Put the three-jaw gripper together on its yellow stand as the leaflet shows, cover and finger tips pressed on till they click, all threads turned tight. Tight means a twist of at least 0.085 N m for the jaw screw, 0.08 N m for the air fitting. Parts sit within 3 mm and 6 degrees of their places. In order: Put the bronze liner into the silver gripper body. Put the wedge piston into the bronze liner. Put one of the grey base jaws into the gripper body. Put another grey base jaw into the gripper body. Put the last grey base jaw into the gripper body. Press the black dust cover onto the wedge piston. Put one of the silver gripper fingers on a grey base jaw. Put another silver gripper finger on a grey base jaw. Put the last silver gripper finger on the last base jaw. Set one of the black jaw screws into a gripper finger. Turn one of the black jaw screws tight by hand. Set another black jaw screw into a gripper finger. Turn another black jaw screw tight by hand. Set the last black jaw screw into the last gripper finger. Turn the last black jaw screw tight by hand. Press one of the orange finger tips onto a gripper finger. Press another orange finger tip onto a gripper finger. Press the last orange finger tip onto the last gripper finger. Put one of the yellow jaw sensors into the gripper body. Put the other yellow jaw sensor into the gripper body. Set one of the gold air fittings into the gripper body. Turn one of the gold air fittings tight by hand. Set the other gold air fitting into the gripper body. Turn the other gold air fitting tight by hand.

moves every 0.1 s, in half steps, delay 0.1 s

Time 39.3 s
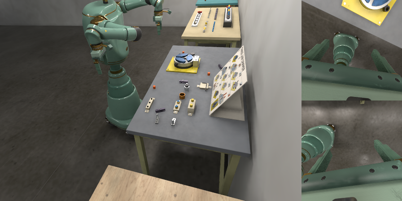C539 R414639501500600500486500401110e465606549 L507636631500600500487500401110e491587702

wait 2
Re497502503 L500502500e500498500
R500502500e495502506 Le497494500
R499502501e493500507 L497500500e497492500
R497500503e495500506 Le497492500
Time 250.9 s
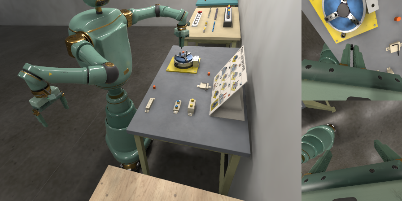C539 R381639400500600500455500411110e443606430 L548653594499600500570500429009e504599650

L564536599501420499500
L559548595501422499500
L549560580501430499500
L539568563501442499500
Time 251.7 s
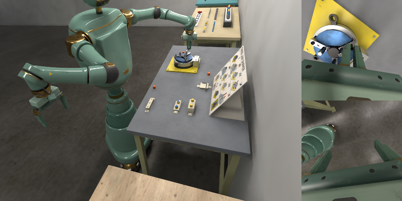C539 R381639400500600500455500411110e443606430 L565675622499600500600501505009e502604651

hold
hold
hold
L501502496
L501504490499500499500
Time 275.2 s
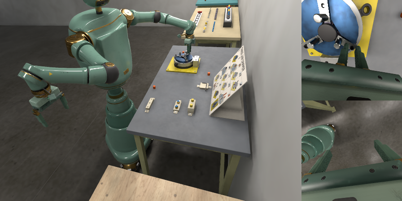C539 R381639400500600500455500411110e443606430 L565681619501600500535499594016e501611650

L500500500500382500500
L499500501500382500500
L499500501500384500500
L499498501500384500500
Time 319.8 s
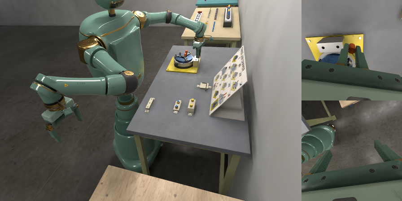C539 R404639378500600500455500411110e466606409 L575671582501600500444501417018e522607632

L424462580500480503500
L424474580500480503500
L430494574500480503500
L438514565499482501500e430454528
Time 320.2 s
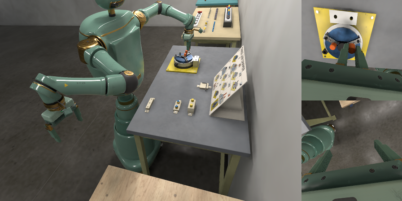C539 R404639378500600500455500411110e466606409 L556663601501600500460501408018e500588647

L457528547499486501500
L473532529500490500500
L486522515
hold
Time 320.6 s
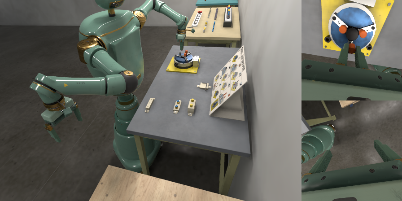C539 R404639378500600500455500411110e466606409 L548669610500600500469500405018e494585649

hold
hold
L499500501
L494504503
L492506503
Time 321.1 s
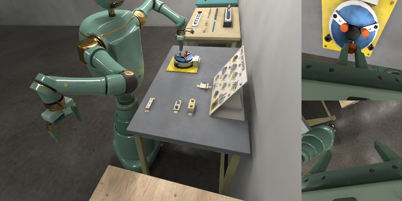C539 R404639378500600500455500411110e466606409 L547669610500600500469500405018e494585649

L490506502
L490504502
L493504502
L496504502
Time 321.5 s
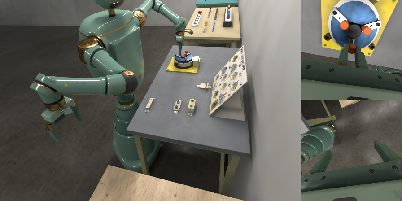C539 R404639378500600500455500411110e466606409 L545671611500600500469500405018e493584649

L499504501
L500504500
L500504500
L500504500
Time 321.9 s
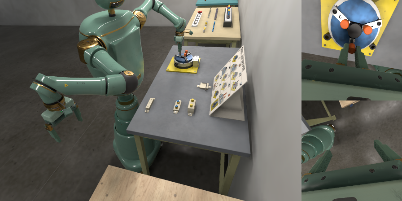C539 R404639378500600500455500411110e466606409 L545672611500600500469500405018e493584649

L500506500
L500508500
L500510500
L499510501
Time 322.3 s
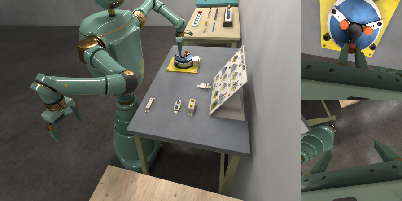C539 R404639378500600500455500411110e466606409 L545673611500600500469500405018e494585649

L499510501
L499508499
L499504499
hold
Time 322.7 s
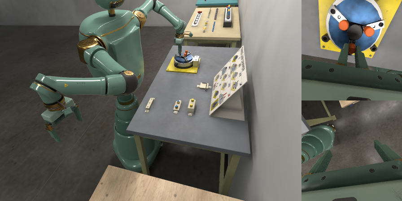C539 R404639378500600500455500411110e466606409 L545675611500600500469500405018e495585649

L499500501
hold
L500500500
L501500499
L503502500
L503508500
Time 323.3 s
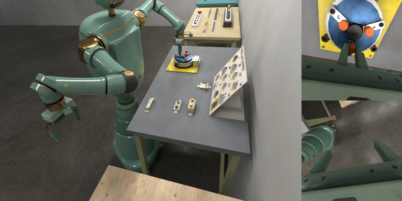C539 R404639378500600500455500411110e466606409 L545676611500600500469500405018e495585649

L500512500
L500514500
L500516500
hold
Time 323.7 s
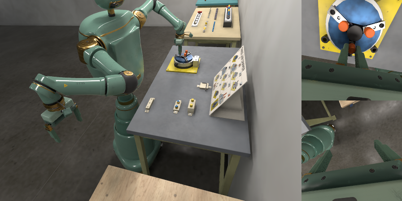C539 R403639378500600500455500411110e466606409 L545676611501600500469500405018e495586649

L500512500
L500504500
L500500500
hold
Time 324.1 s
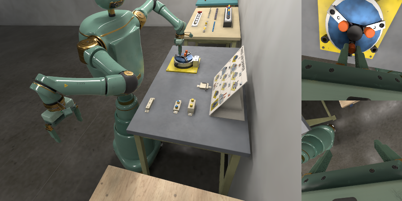C539 R404639378500600500455500411110e466606409 L545676611500600500469500405018e495586649

hold
L500500500500500500511
hold
hold
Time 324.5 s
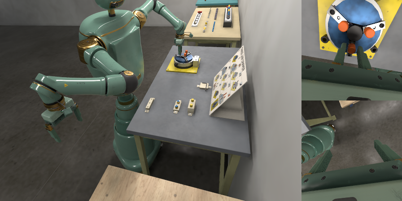C539 R404639378500600500455500411110e466606409 L545677611500600500469500405029e495586649

hold
L499464499
L500434492500500500505
L499436450500496500500
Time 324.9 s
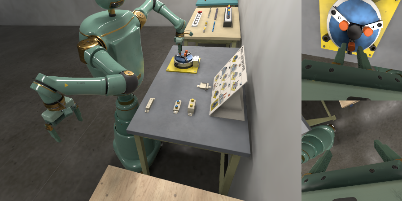C539 R404639378499600500455500411110e466606409 L546671611500600500469500405034e494584649

L500454405500490500500
L501476381500490503500
L500490375499492501500
L499500377500494500500
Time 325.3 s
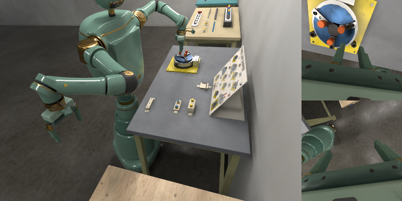C539 R404639378499600500455500411110e466606409 L546663590500600500474500403034e501588646

L498504378500494500500
L498508376500494500500e589572421
L500510375499494499500
L500512375499494499500
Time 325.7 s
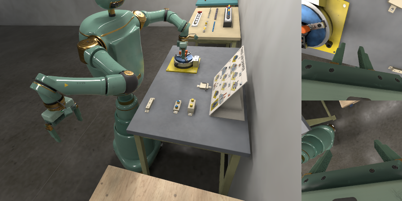C539 R404639378499600500455500411110e466606409 L546664559500600501479501402034e525608628

L498514378499492501500
L499516380499492501500
L499518380499494499500
L498520378499494499500
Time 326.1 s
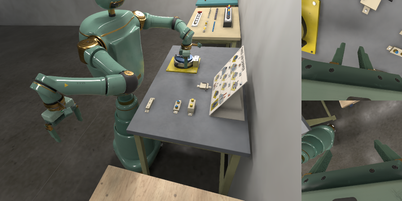C539 R404639378499600500455500411110e466606409 L547668532499600501484501401034e538617604

L498522381499494499500
L498524381499494499500e511528385
L498526381497494500500e499528385
L501528381497494500500e491524386
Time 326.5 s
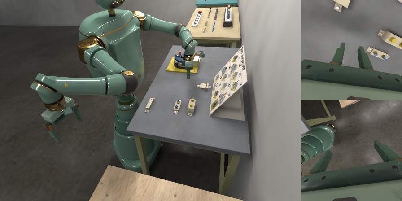C539 R404639378499600500455500411110e466606409 L547673506499600501489501401034e542622577

L501530384499494499500e482520386
L500530394499494499500
L499530407
L500530426496496499500
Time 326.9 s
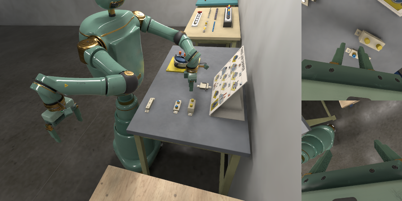C539 R404639378499600500455500411110e466606409 L547679482499600501492501400034e537625553

L499526448
L502516474499498499500
L503506494499498499500
hold
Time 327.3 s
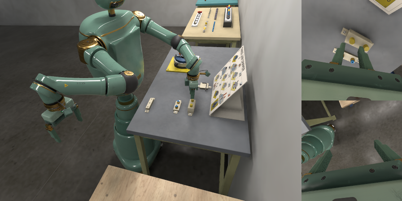C539 R404639378499600500455500411110e466606409 L547683474500600501494501400034e533626545

hold
hold
hold
L503500500
hold
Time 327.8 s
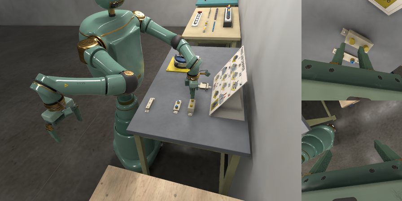C539 R404639378500600500455500411110e466606409 L547683474500600500495500400034e534626545

L501500501
hold
hold
L501516501
L504532501
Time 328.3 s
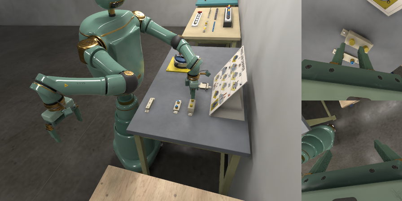C539 R404639378500600500455500411110e466606409 L548684474500600500494500400034e533627545

L503534500
L500528500
L499518499
L500510500
